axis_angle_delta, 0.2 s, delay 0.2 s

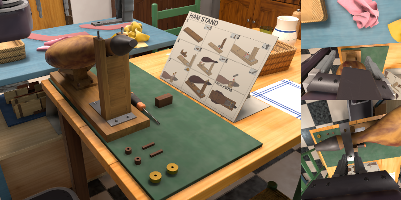R 364 -211 1110, -3 -1 -100, -1 100 -1, 23. L 325 332 1017, 0 0 -100, 97 -24 0, 94. Base. Camera -22 -930 1310, 47 73 -50, 84 -55 -1

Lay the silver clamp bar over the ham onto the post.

right position: 0.0 0.9 -1.0; rotation: 1.00 0.02 0.02 0.3; gripper: 0.0
left position: 0.0 0.0 0.0
base: 0.0 0.0 0.0
